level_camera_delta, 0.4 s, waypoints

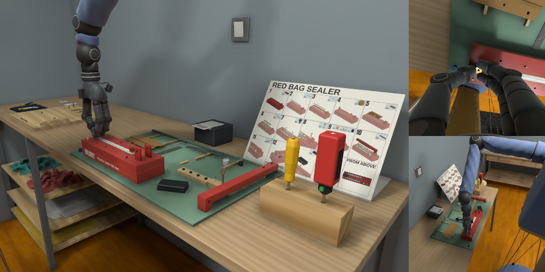R -384 310 1042, 0 100 -1, 81 0 -58, 0, tips 0 -12 177, 15 9 178, -15 11 178. Camera 406, 0 30 95, 100 0 0

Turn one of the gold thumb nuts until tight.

R503501501499595499500t500503498i500499500m500496499
